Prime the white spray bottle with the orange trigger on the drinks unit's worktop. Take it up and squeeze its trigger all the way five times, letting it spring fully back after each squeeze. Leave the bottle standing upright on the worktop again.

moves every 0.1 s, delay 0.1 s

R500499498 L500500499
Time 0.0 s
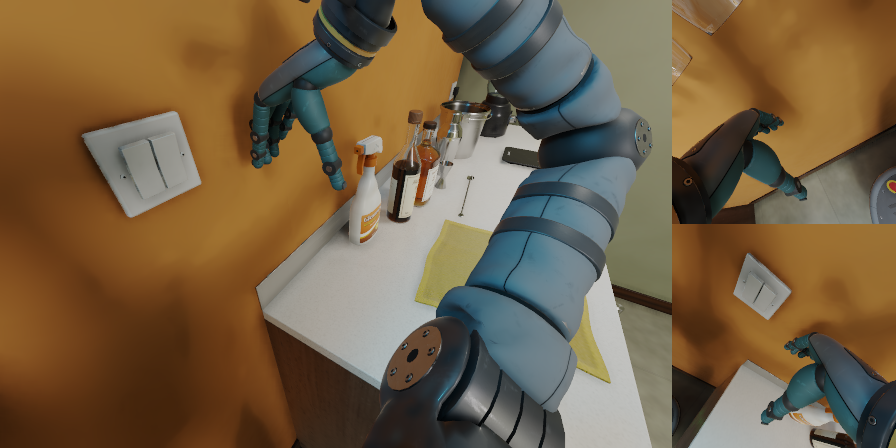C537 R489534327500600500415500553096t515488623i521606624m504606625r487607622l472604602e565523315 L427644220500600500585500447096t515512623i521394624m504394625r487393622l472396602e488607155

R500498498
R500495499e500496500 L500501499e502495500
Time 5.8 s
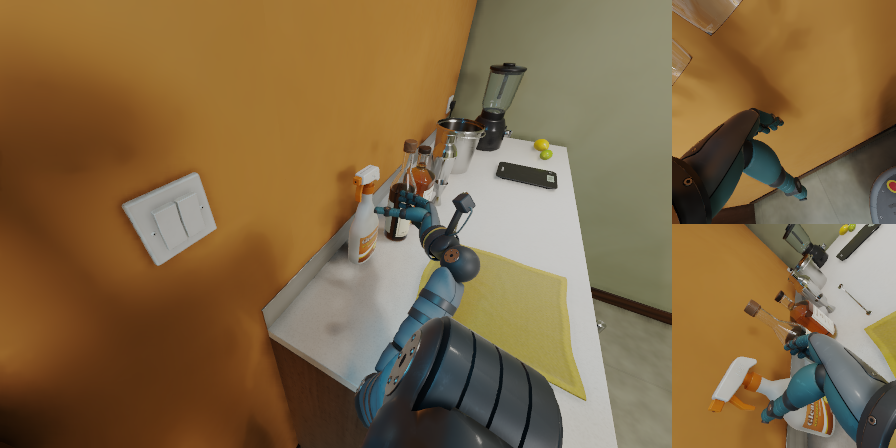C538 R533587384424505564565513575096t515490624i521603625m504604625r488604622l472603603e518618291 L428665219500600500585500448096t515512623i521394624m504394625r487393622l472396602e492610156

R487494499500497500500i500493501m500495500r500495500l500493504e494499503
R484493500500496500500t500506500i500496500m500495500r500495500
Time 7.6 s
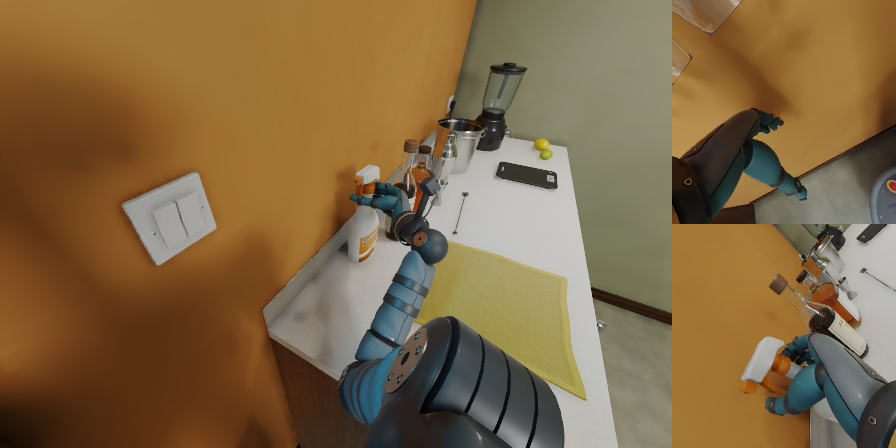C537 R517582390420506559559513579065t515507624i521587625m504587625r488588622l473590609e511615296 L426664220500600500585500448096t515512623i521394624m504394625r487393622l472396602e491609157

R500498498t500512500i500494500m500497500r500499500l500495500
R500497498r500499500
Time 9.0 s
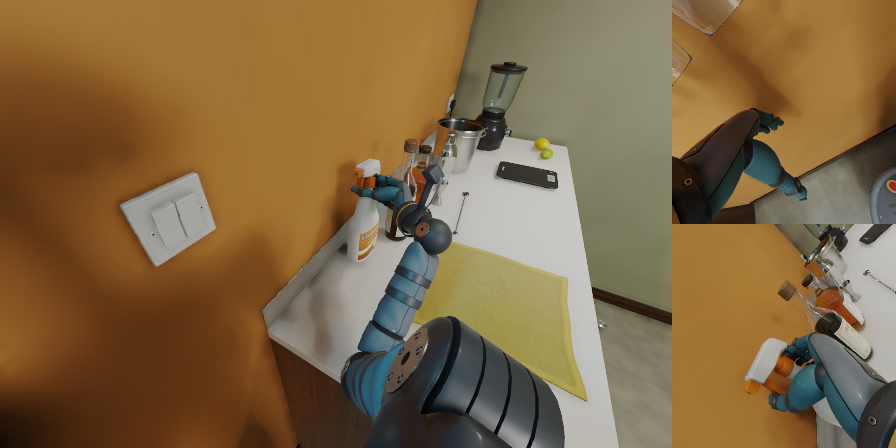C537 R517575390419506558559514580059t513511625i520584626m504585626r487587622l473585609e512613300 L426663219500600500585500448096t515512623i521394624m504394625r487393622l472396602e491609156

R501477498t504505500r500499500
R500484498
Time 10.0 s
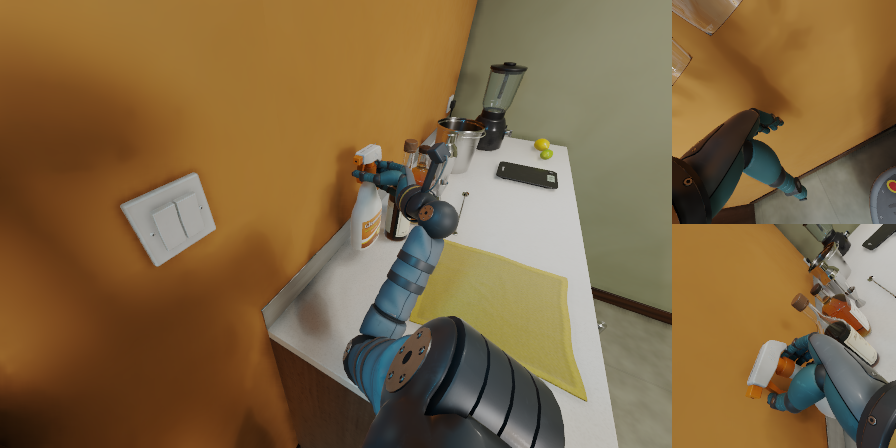C537 R517568390419505559559513580056t515512625i520583626m504584626r487588622l472585609e513611304 L426664219500600500585500448096t515512623i521394624m504394625r487393622l472396602e490609156

Rl500495501
Rt504533491i501478496m501486497r501493500
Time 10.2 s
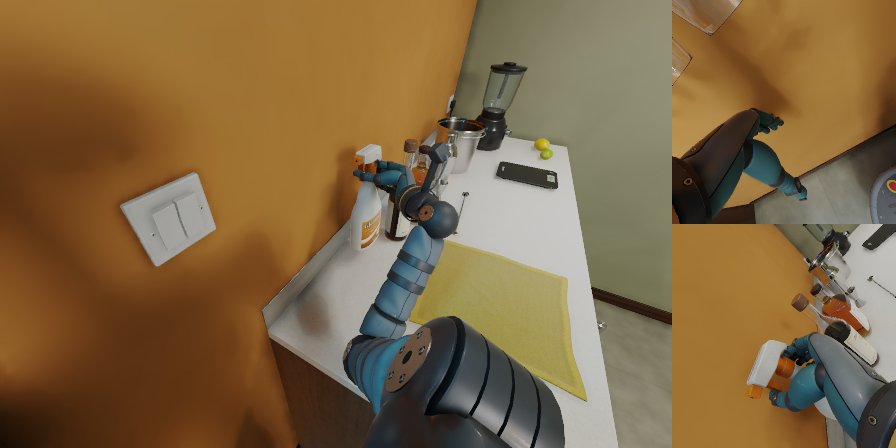C537 R517568390419505559559513580049t514518624i520582626m504583625r487586622l473584609e513611304 L426664219500600500585500448096t515512623i521394624m504394625r487393622l472396602e490609156

Rt504531491i501477496m501485497r501493500
hold
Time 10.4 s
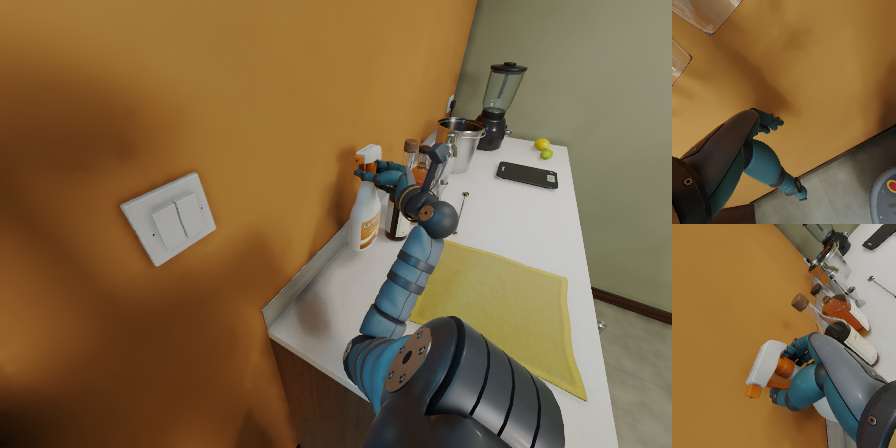C537 R517568390419505559559513580047t515518624i520581625m504582625r487585622l473583609e513611304 L426664219500600500585500448096t515512623i521394624m504394625r487393622l472396602e491609156

Rt503525494i501483497m500489498r500496500l499499500
Rt502517497i501488499m500493499r500498500
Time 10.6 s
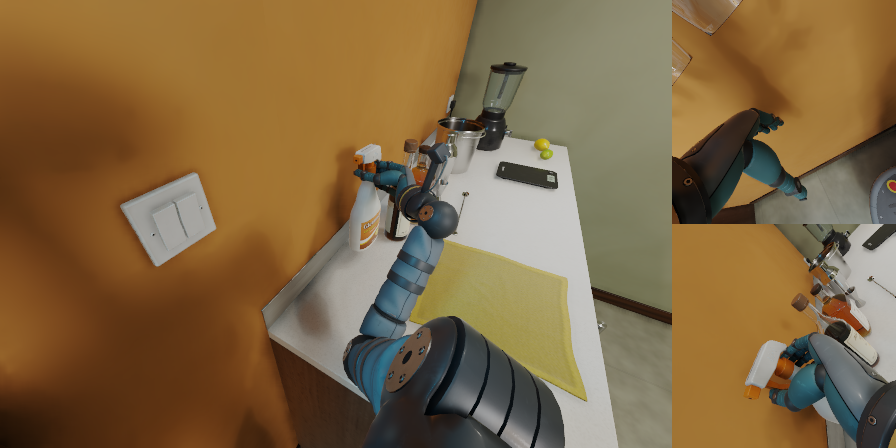C537 R517568390419505559559513580047t515517624i520579626m504580625r488584622l473582609e513611304 L426664219500600500585500448096t515512623i521394624m504394625r487393622l472396602e491609156

Rt501512498i501491499m500494499
Rt501509498i501493499m501495499r500499500
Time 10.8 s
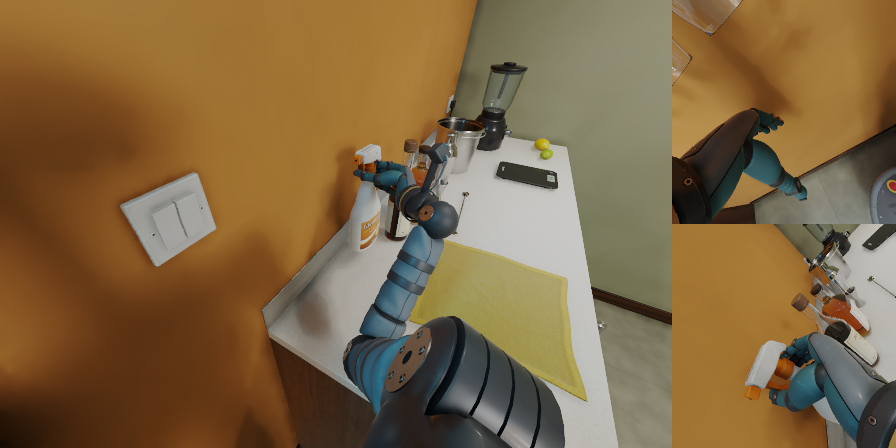C537 R517568390419505559559513580051t514514625i520580626m503581626r487584622l473582609e513611304 L426664219500600500585500448096t515512623i521394624m504394625r487393622l472396602e491609156

Rt501509499i501495499m501496499
Rt502510499i501496499m501497499r500499500
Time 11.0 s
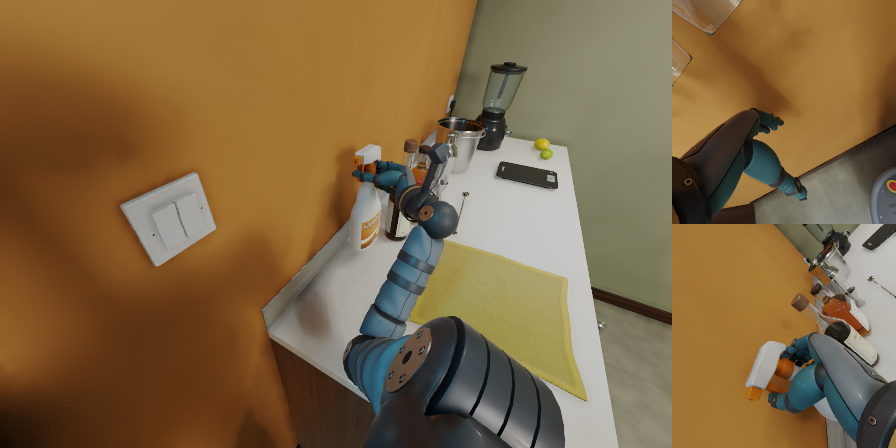C537 R517568390419505559559513580054t514511624i520580626m503581626r487585622l473583609e513611304 L426664219500600500585500448096t515512623i521394624m504394625r487393622l472396602e491609156

Rt502509500i501497500r499500500l499499500
Rt501509500
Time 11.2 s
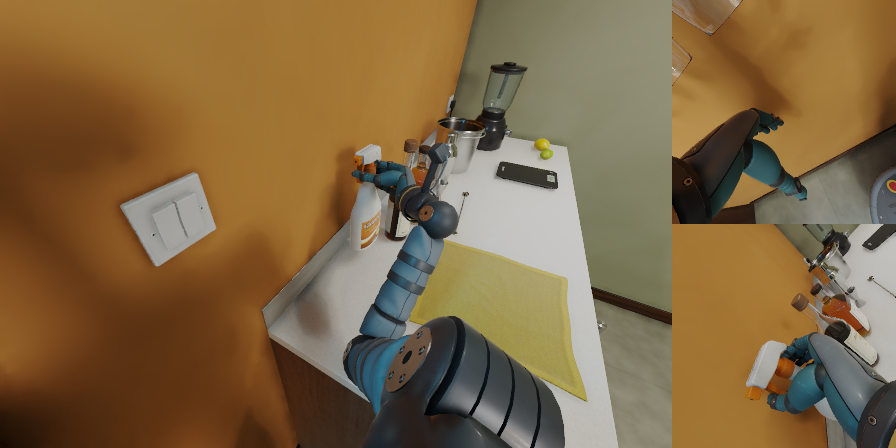C537 R517568390419505559559513580057t515510624i520581625m504582626r487586622l472583609e513611304 L426664219500600500585500448096t515512623i521394624m504394625r487393622l472396602e491609156

Rt500509500
Rt500509500r501500500
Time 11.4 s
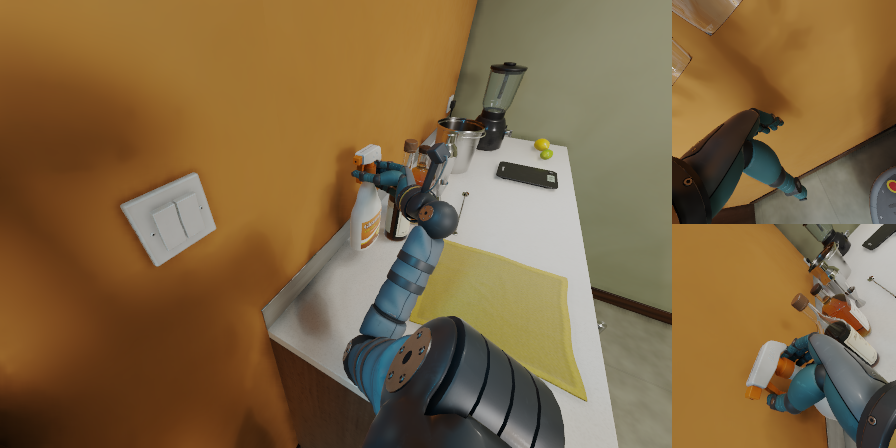C537 R517568390419505559559513580058t515509625i520581626m504583625r487586622l472583609e513611304 L426664219500600500585500448096t515512623i521394624m504394625r487393622l472396602e491609156

Rt500508500i501497500
hold
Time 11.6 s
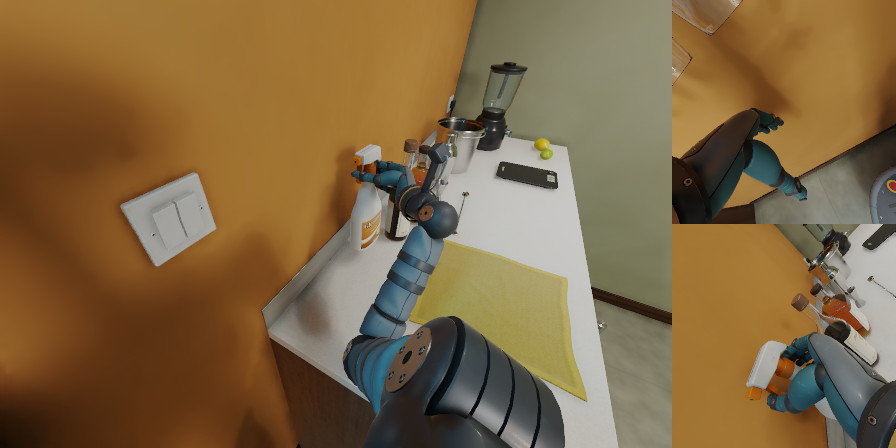C537 R517568390419505559559513580058t514509625i520581626m504583625r487587622l472584609e513611304 L426664219500600500585500448096t515512623i521394624m504394625r487393622l472396602e491609156

Rm501496500
Rt502517498i501494499m501495499r500499500
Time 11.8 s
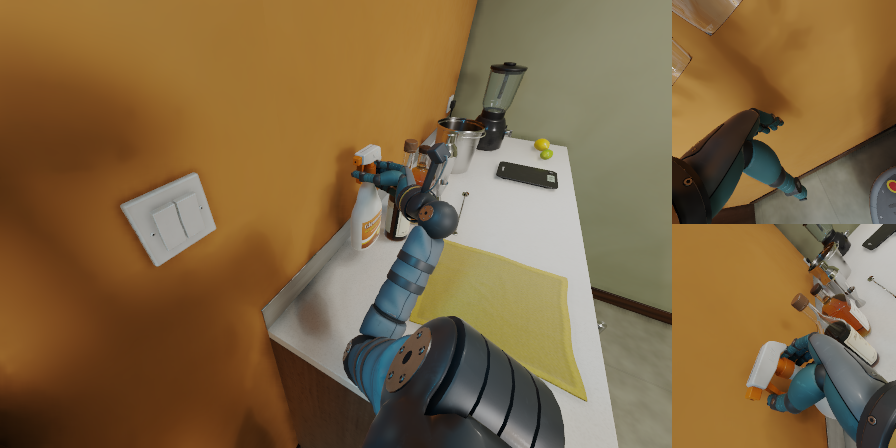C537 R517568390419505559559513580058t514509625i520581626m504583626r488587622l472584609e513611304 L426664219500600500585500448096t515512623i521394624m504394625r487393622l472396602e491609156

Rt503529495i501487498m501491498r500497500l500497501
Rt504541490i501481497m501488498r500496500
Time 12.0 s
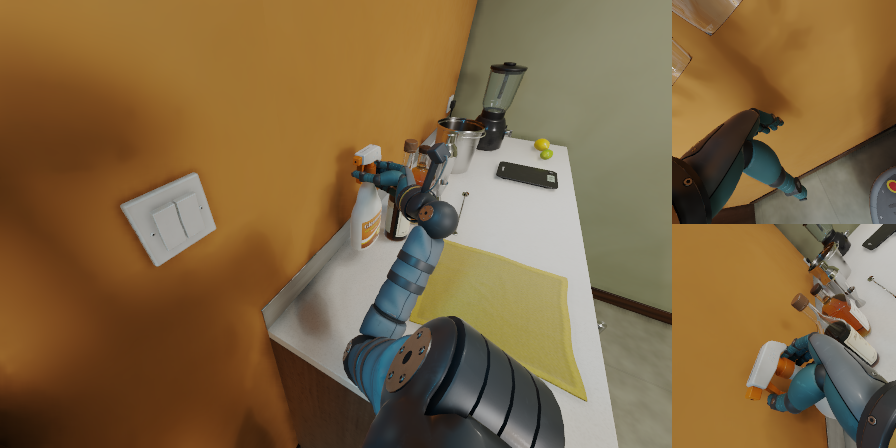C537 R517568390419505559559513580055t514512624i520581625m504583625r488587622l472584609e513611304 L426664219500600500585500448096t515512623i521394624m504394625r487393622l472396602e491609156

Rt504540489i501479496m501487497r500495500
Rt504535490i501478496m501486497r500494499
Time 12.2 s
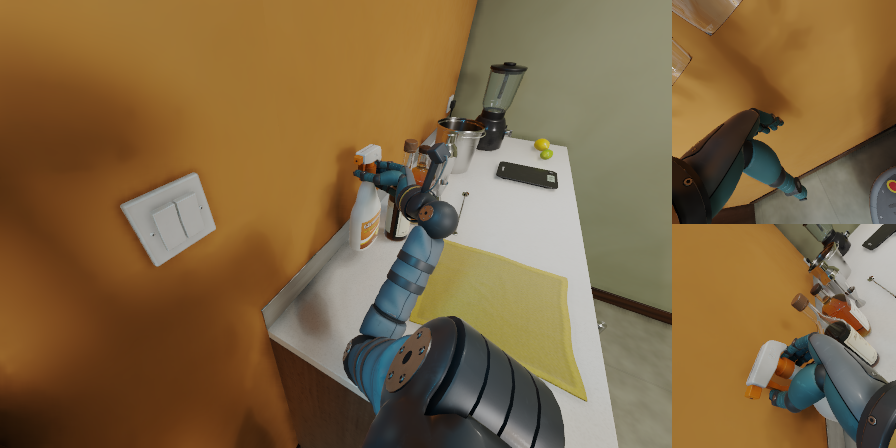C537 R517568390419505559559513580047t514518624i520581625m504581625r488585622l473583609e513611304 L426664219500600500585500448096t515512623i521394624m504394625r487393622l472396602e490609156

Rt504532491r500493499
Rl499498500
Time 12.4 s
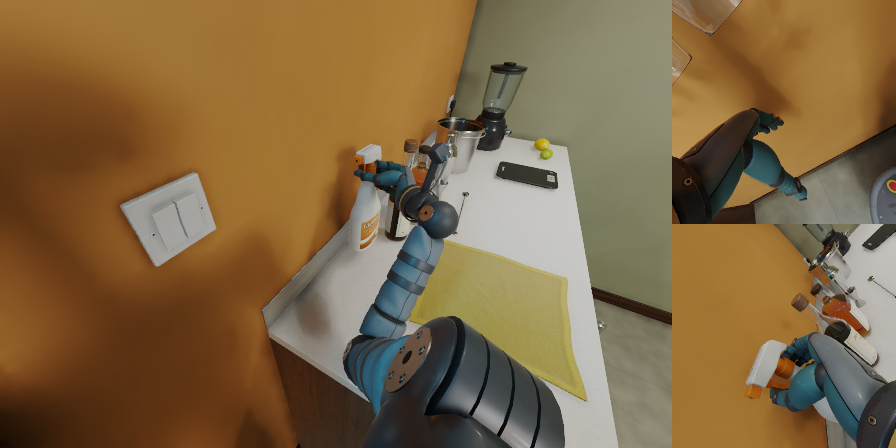C537 R517568390419505559559513580047t514518624i520580625m504581625r488584621l473582610e513611304 L426664219500600500585500448096t515512623i521394624m504394625r487393622l472396602e491609156

Rt503525494i501483498m501490498r499496500l499500500
Rt502517497i501488499m501492499r499497500
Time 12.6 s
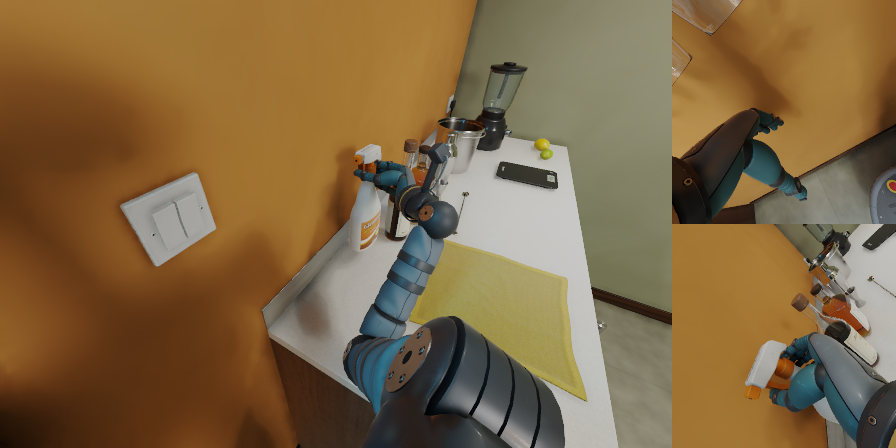C537 R517568390419505559559513580047t515517624i520580625m504580625r487584621l473582609e513611304 L426664219500600500585500448096t515512623i521394624m504394625r487393622l472396602e491609156

Rt502512498i501491499m501494499r499498500l499500500
Rt502509499i501493499m501495499r500499500l499500500
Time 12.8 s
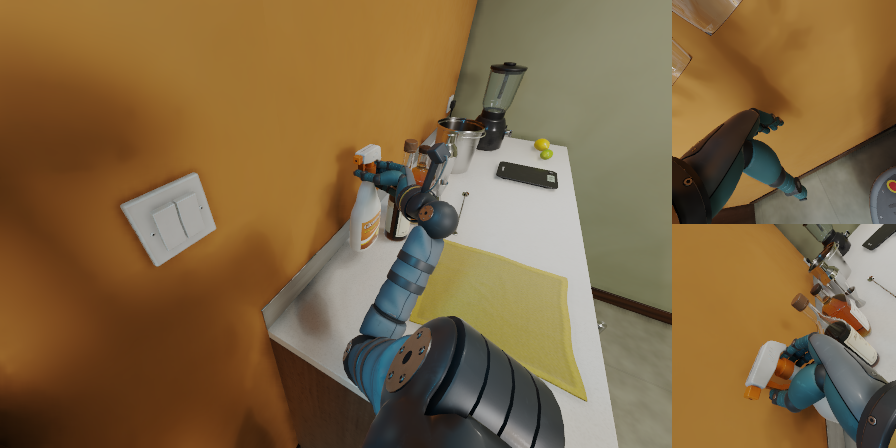C537 R517568390419505559559513580051t514514624i520580626m504581626r487584622l473583609e513611304 L426664219500600500585500448096t515512623i521394624m504394625r487393622l472396602e491609156

Rt502509499i501495499m501496499
Rt502510499i501496499m501497499r500499500
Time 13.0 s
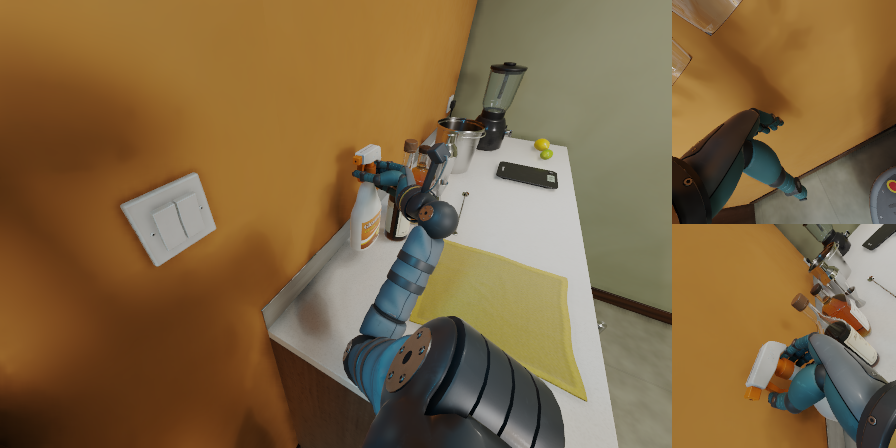C537 R517568390419505559559513580055t514511625i520581626m504582626r487585622l472583609e513611304 L426664219500600500585500448096t515512623i521394624m504394625r487393622l472396602e491609156

Rt501509499i501496499r500499500
Rt501509500i501496500r500499500
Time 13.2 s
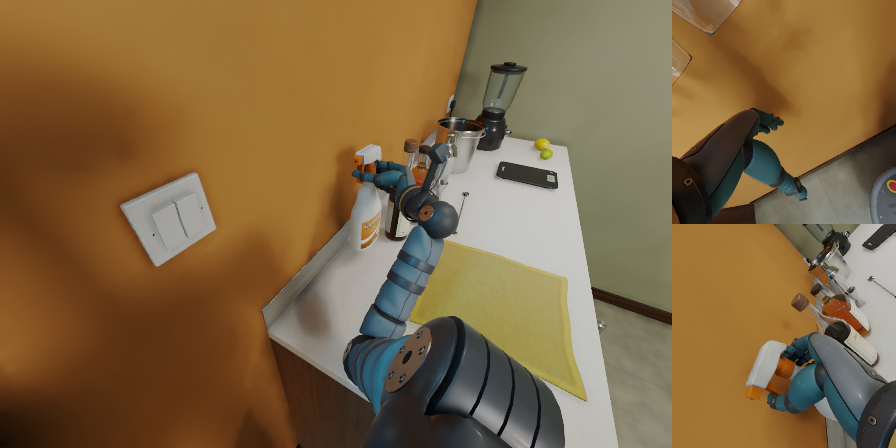C537 R517568390419505559559513580057t515510624i520582625m504583626r487586622l472584609e513611304 L426664219500600500585500448096t515512623i521394624m504394625r487393622l472396602e491609156

Rt501509500r500499500l499499500
Rt501508500i501496500
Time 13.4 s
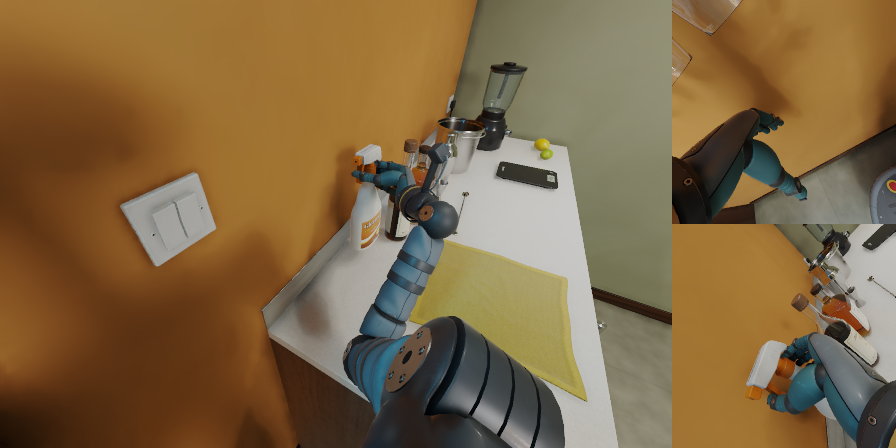C537 R517568390419505559559513580058t515509625i520581626m504583626r487586622l472584609e513611304 L426664219500600500585500448096t515512623i521394624m504394625r487393622l472396602e491609156

Rr500499500
Ri501497500
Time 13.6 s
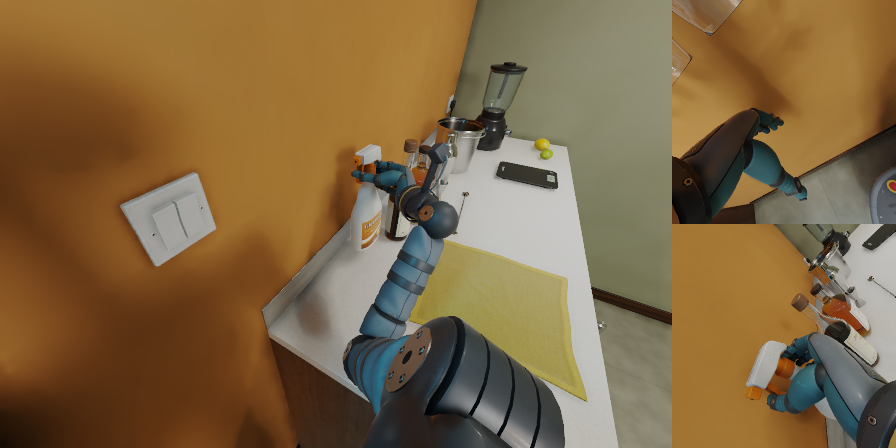C537 R517568390419505559559513580058t514509625i520581626m504583625r487586622l472584609e513611304 L426664219500600500585500448096t515512623i521394624m504394625r487393622l472396602e491609156

hold
Rt501517498i501494499m501495499l500498500
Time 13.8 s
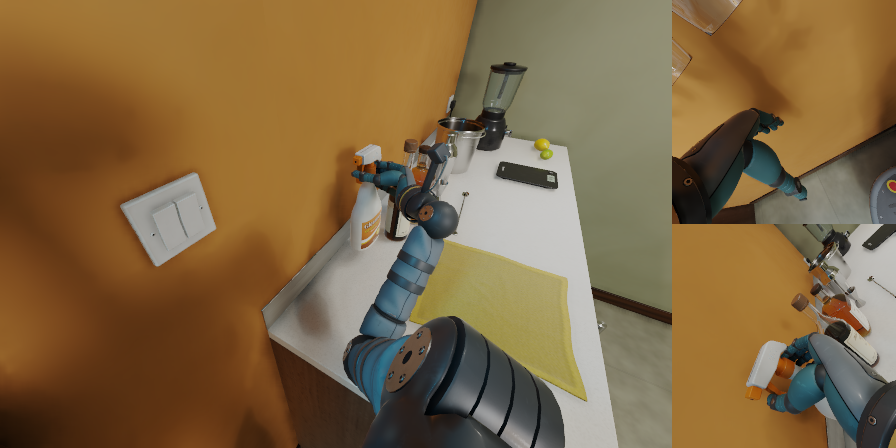C537 R517568390419505559559513580058t514509625i520582626m504583625r487587622l472584609e513611304 L426664219500600500585500448096t515512623i521394624m504394625r487393622l472396602e491609156

Rt502529496i501487499m501491499r500497500
Rt503541490i501480497m501488498r500495500l500497501
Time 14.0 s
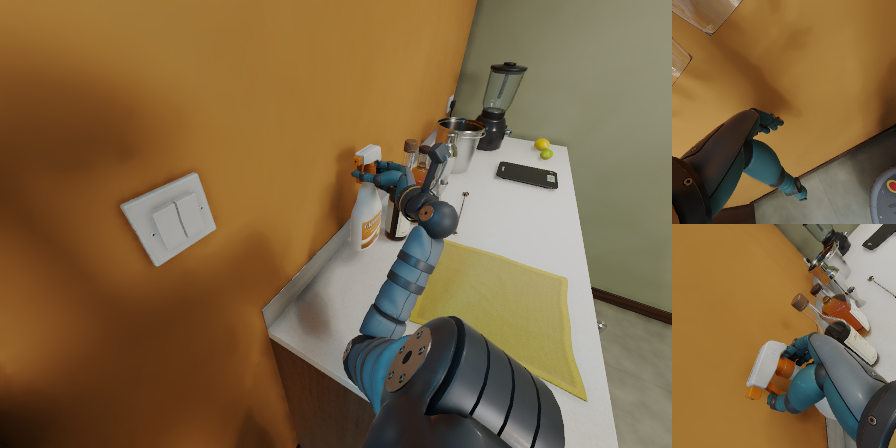C537 R517568390419505559559513580057t514510624i520582625m504583625r487587622l472584609e513611304 L426664219500600500585500448096t515512623i521394624m504394625r487393622l472396602e491609156

Rt504540489i501479496m501486497r500494500l499496501
Rt504535490i501479496r500493500l499495501
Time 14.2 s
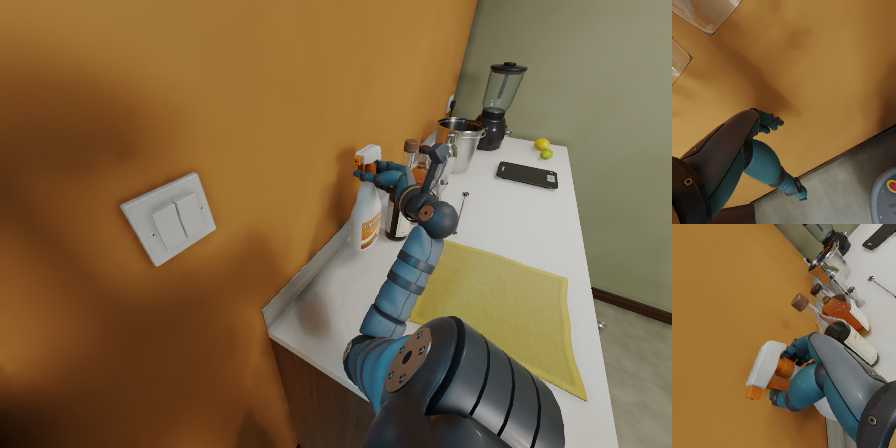C537 R517568390419505559559513580047t514518624i520580626m504581626r487585622l473583609e513611304 L426664219500600500585500448096t515512623i521394624m504394625r487393622l472396602e491609156

Ri501478496m501486497l499497500
Rr500493499
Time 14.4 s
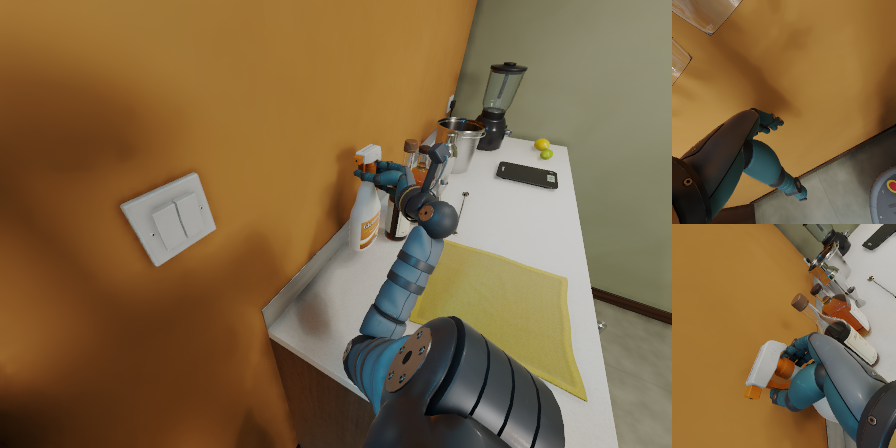C537 R517568390419505559559513580047t514518624i520580625m504581625r487584622l473582609e513611304 L426664219500600500585500448096t515512623i521394624m504394625r487393622l472396602e491609156

Rt503526494i501484498m501490498r500496500l499499500
Rt502518496i501489498m501493498r500497500l499498500
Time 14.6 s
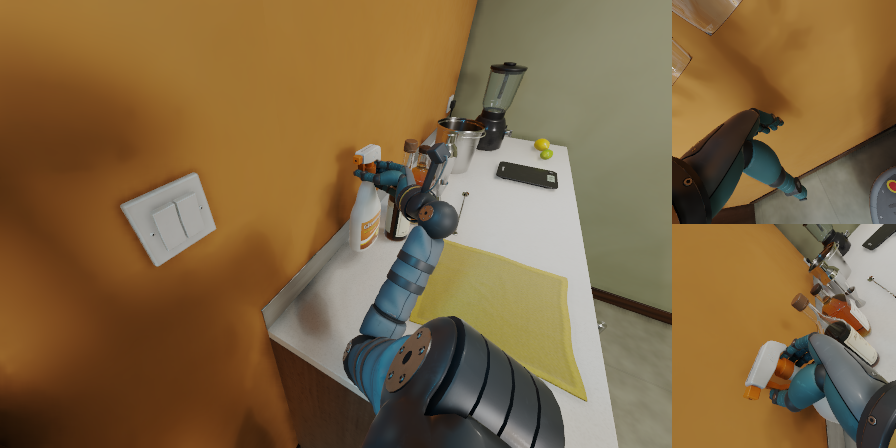C537 R517568390419505559559513580047t514517624i520579626m504580625r487583622l473581609e513611304 L426664219500600500585500448096t515512623i521394624m504394625r487393622l472396602e491609156

Rt502513498i501492499m500494499r500498500
Rt502509499i501493499m500495499r500499500l499499500
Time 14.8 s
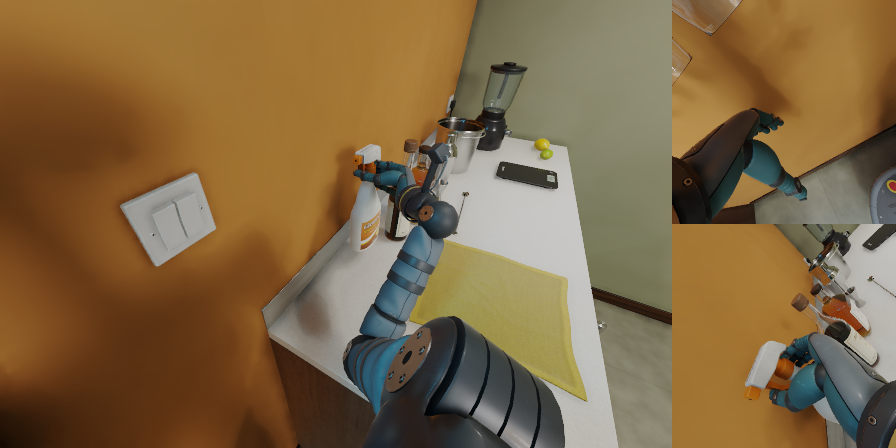C537 R517568390419505559559513580050t514515624i520579626m504580625r487584622l473581609e513611304 L426664219500600500585500448096t515512623i521394624m504394625r487393622l472396602e491609156

Rt502509499i501495499m501496499l499498500
Rt501510499i501497499m501497499r500499500
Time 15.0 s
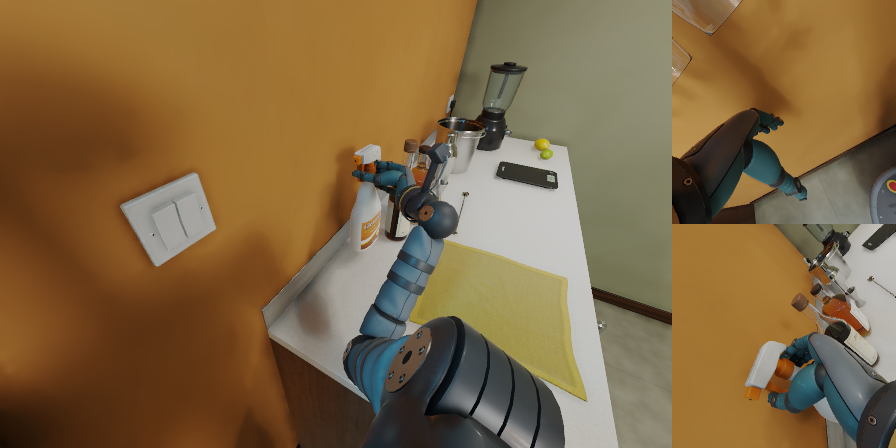C537 R517568390419505559559513580055t515511625i520580625m503581626r487585622l472582609e513611304 L426664219500600500585500448096t515512623i521394624m504394625r487393622l472396602e491609156

Rt501510500i502497500r500499500
Rt500509500r499500500
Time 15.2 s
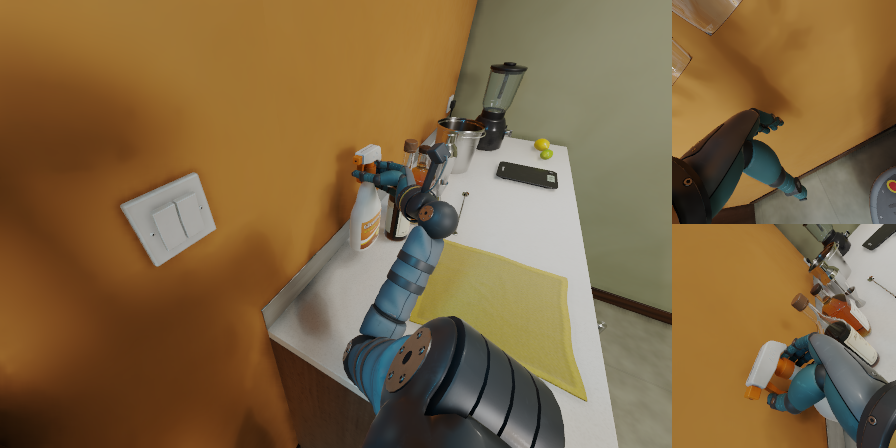C537 R517568390419505559559513580057t515510625i520581625m503582625r487585622l472582609e513611304 L426664219500600500585500448096t515512623i521394624m504394625r487393622l472396602e491609156

hold
Rt500509500i501497500
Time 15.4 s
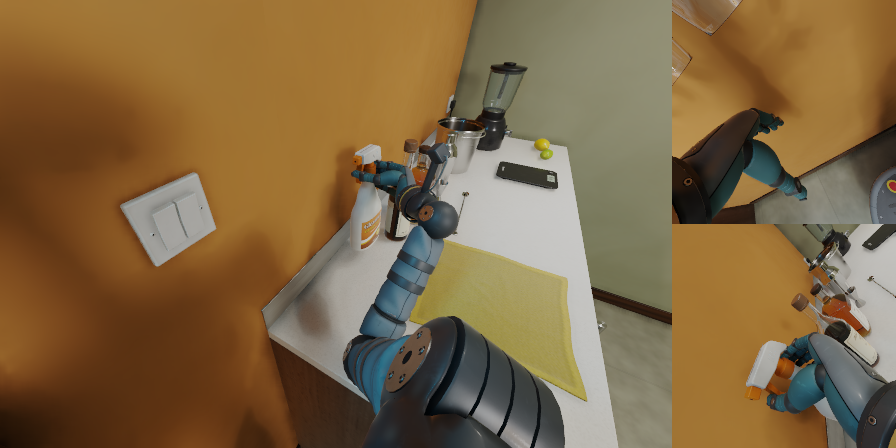C537 R517568390419505559559513580057t515509625i520581626m503582625r487586622l472582609e513611304 L426664219500600500585500448096t515512623i521394624m504394625r487393622l472396602e491609156

Rm501496500
Rr501500500
